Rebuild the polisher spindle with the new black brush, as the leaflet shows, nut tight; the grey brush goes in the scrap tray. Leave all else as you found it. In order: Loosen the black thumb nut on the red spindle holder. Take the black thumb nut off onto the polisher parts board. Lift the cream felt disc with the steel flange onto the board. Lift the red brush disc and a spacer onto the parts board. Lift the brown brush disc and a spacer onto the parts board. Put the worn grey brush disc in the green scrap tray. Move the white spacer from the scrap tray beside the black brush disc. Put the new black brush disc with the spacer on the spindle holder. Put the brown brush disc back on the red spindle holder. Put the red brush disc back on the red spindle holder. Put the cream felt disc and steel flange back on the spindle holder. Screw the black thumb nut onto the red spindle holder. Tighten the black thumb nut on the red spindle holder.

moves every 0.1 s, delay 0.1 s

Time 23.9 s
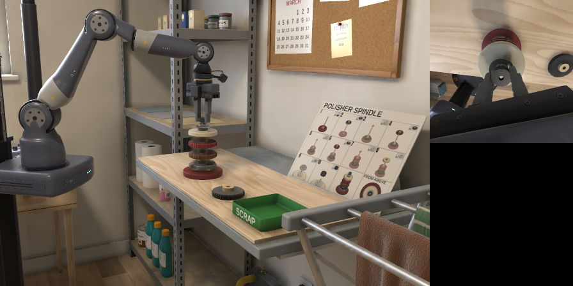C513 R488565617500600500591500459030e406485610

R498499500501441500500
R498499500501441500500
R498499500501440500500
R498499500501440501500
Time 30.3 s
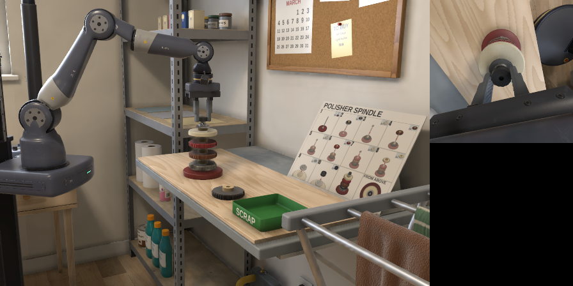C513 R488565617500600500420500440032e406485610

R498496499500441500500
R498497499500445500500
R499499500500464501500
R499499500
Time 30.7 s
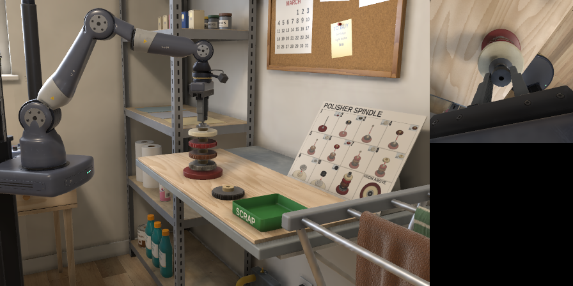C513 R488564617500600499481499402032e406485610

hold
R499499499501500499500
hold
hold
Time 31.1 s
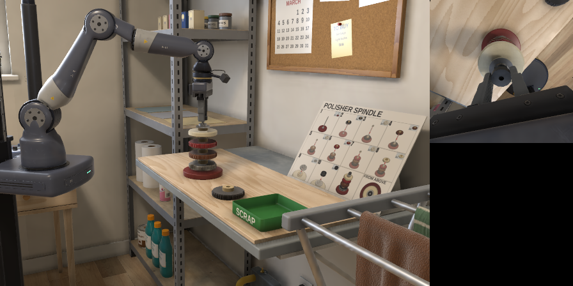C513 R488564617500600500483500401032e406485609

R498494500
R498489500
R499487499
R499490499
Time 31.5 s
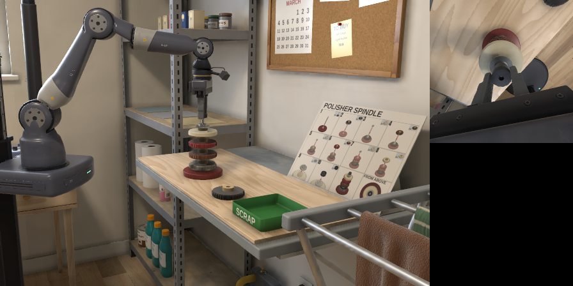C513 R488561617500600500483500402032e405485609

R499493499
hold
hold
hold
R494500512500510500500
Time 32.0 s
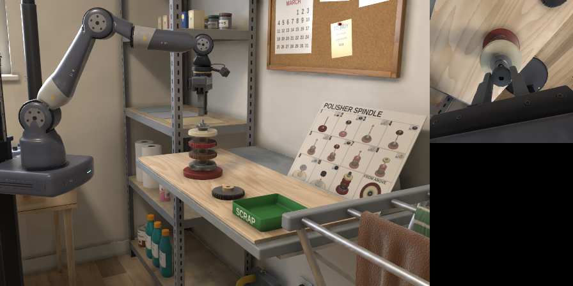C513 R488559617500600500483500402032e405484609

R488503525499521500500
R483510535499531500500
R481519539500538500500
R481527540500541500500
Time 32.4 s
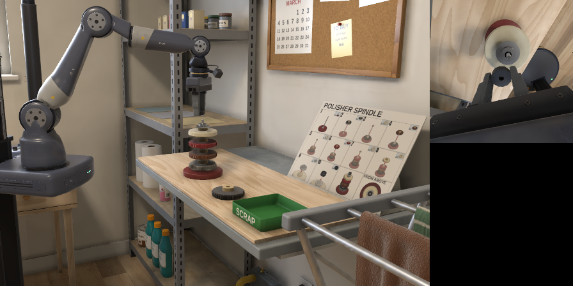C513 R483562628500600499450500414032e402483615

R482530538500540500500
R482532537500540500500
R482532536500540500500
R482533536500540500500
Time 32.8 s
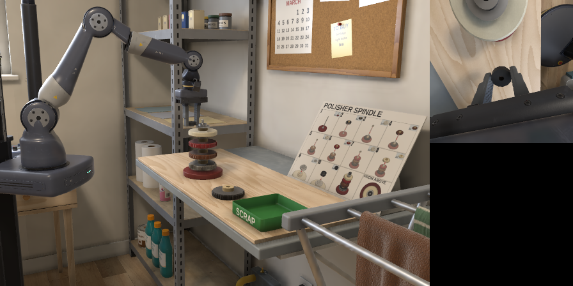C513 R475576645500600499409499457032e401484622

R482532536500540499500
R482532537500540499500
R482532536500539500500
R483533534500537500500
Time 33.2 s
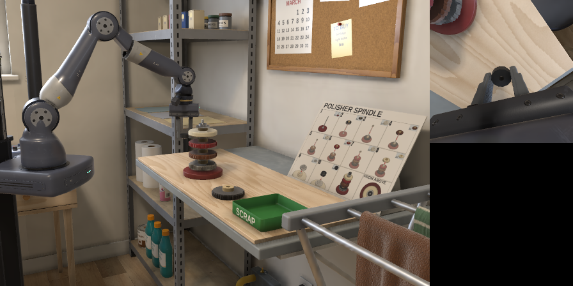C513 R467590661500600499401500516032e403487631

R485533530500533500500
R489531521501524500500
R493529511501514500500
R497522504500506500500
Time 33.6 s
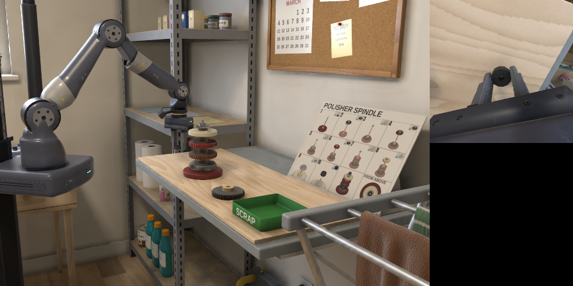C513 R462603672500600499415500553032e406492637

R499516501
R500508499
R499504499501500499500
hold
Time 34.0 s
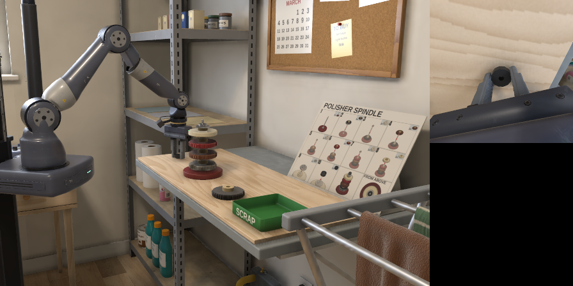C513 R461611673500600500418500557032e408496640

R499500499500500500510
hold
hold
hold
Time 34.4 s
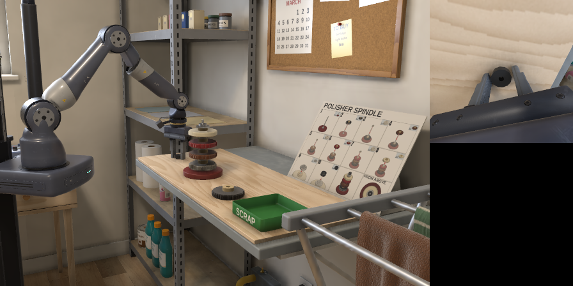C513 R461612673500600500418500557042e408496640

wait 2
R500485499
R500472497501501499540
R499465488503505496540
R499465478504509492540
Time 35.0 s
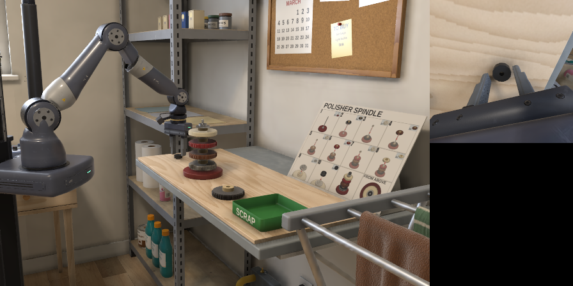C513 R461604672501600501419500559049e404490636

R499465472505512490540
R499466471506513490540
R499468471506513490539
R500469470506513490500
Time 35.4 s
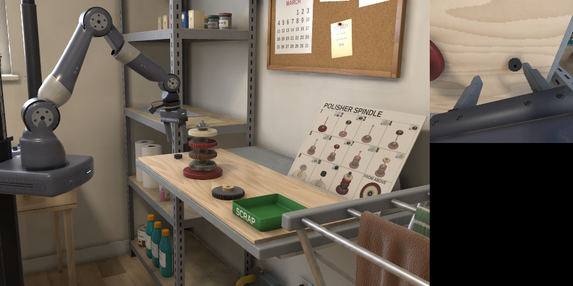C513 R461589660516598508431505572085e391478624

R503470469506513490500
R505473469506513490500
R507476468506513490500
R509478468505514490500
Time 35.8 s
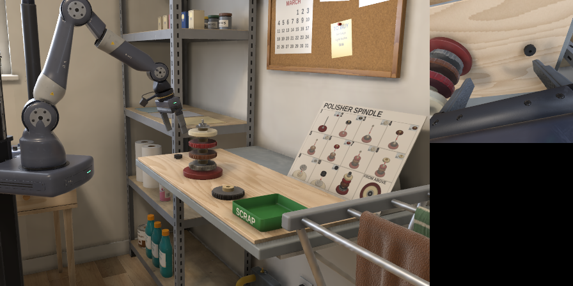C513 R463577647533594513448507585110e379472615

R512480467505514490500
R514483468505514490500
R516485466505514490500
R517486466505513490500
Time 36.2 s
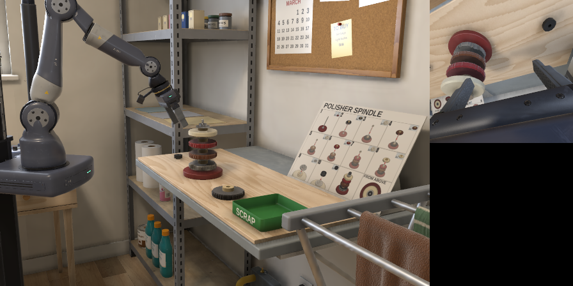C513 R469569634548587512468505594110e373470610

R518487466505513490500
R518488467504513490500
R515490473503511492500
R510493480502507494500
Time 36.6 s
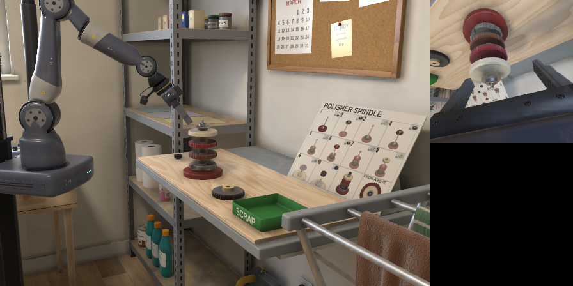C513 R477564620562578507487501599110e372470607

R505497489501503496500
hold
hold
hold
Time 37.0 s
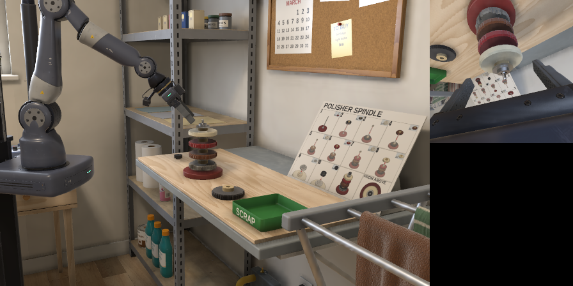C513 R480563616566575506491500600110e372470607

hold
R500499500
hold
R500500500
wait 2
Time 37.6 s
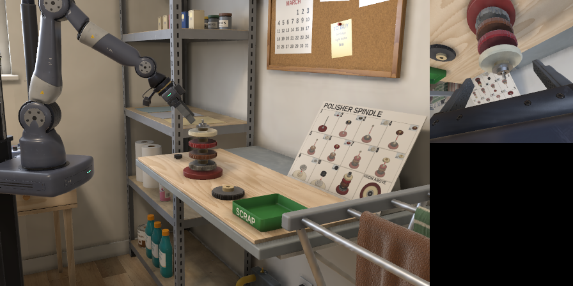C513 R480563616566575506491500600110e373470607

hold
R507508500
R515516501
R519521501
R518520501500501500500
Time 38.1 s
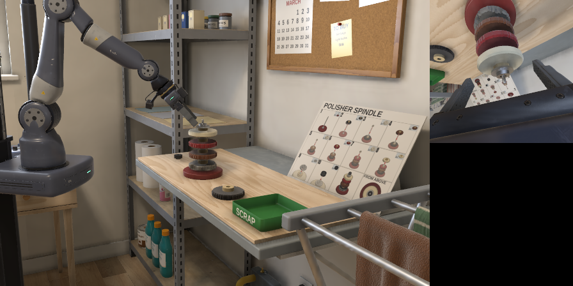C513 R484567617566575506491500600110e381472607

R513516500
R508510500
R503504499
hold
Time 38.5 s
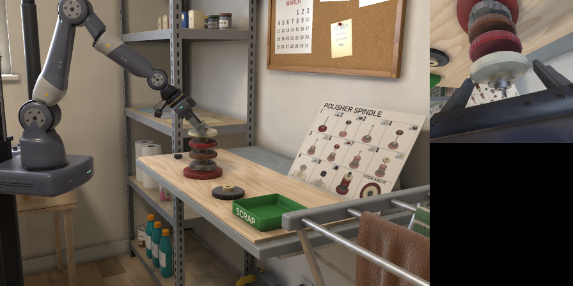C513 R489574617565575505492500600110e387475608

R499499500
R499499500500500500479
hold
hold
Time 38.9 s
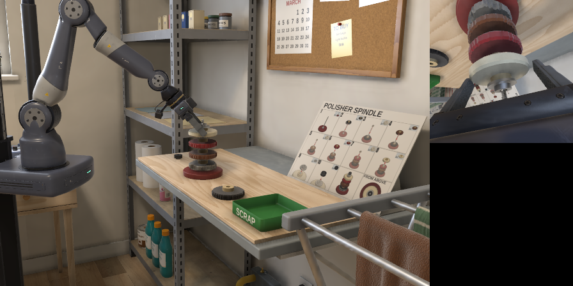C513 R490574617566575505492500600103e387475608

hold
hold
hold
R499490500
R500480500
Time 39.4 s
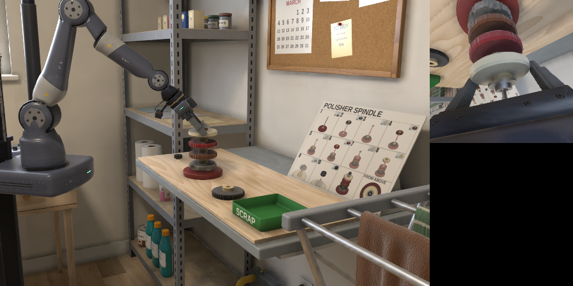C513 R490572617565575505492500600097e386474608

R500470500
R499467500
R499470500
R500479500
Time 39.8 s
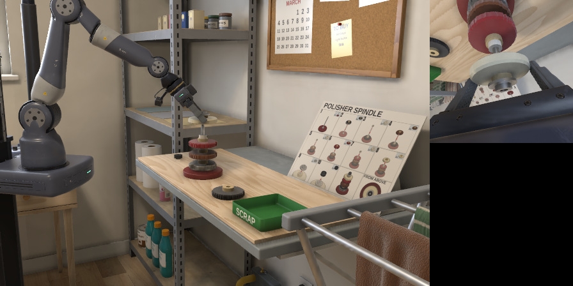C513 R489560617565575505492500600097e379472607

R500489499
hold
hold
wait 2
R509499491501502500500
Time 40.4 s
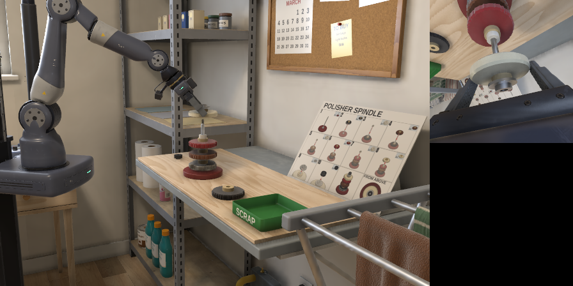C513 R490557617566575505492500600097e378471607

R520498481501504500500
R530499473500505500500
R534502470500505499500
R534508469500506499500
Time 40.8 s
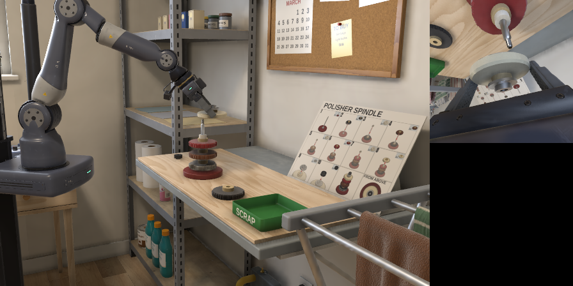C513 R502558607566576501498500600097e388475605

R534512469500506499500
R532518472499505500500
R530524474499504500500
R526530476500504499500
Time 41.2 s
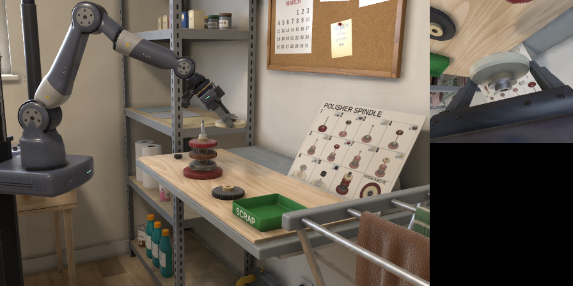C513 R516566595565576496506500600097e403483602

R524534478500503499500
R522535479500503499500
R521536480500503499500
R520536481500503500500
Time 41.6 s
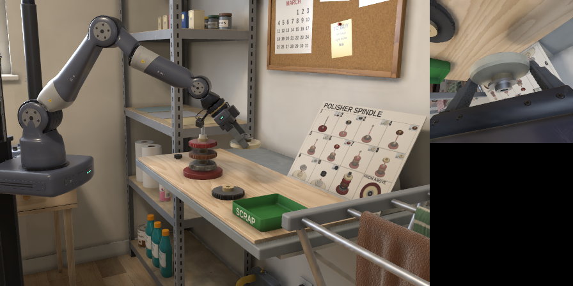C513 R527581586566575493511500599097e416494598

R521537481500503500500
R520536482
R517536484500502499500
R511533489
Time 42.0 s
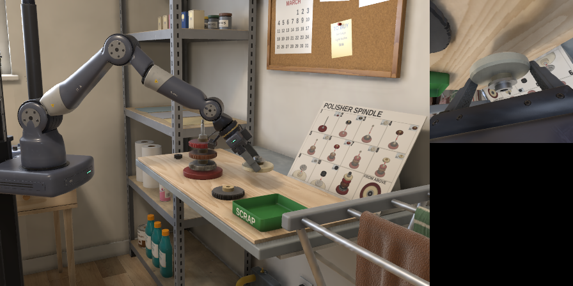C513 R536596580565575491513500599097e425505595

R506530494
R502522497
R499515499
R498508500
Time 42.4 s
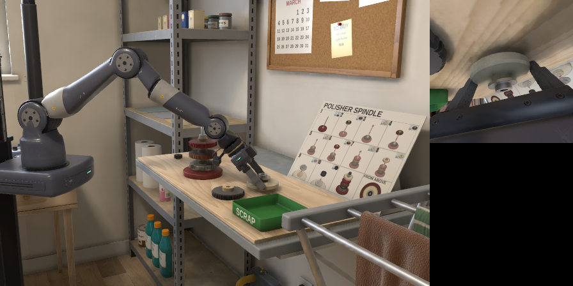C513 R538608577565575491515500599097e432515593

R499503500
R499501500
R499501500500500500511
hold
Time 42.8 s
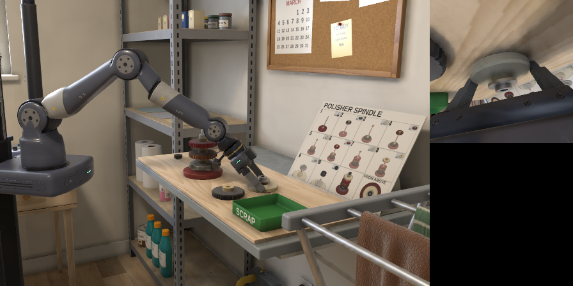C513 R538609577565575490515500599102e432516593

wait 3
R499499500
hold
hold
R499485500
R498471501500500500460
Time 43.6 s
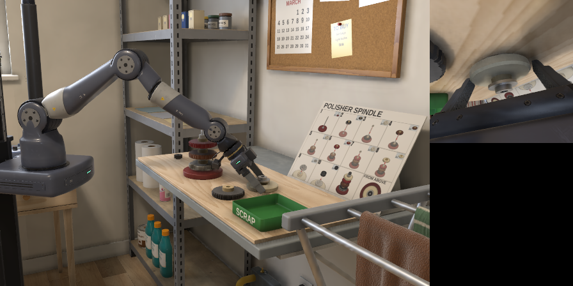C513 R538609577565575490515500599108e432515593

R490464504500500500460
R480466507500500500460
R468469512500499500467
R458474517500498500500
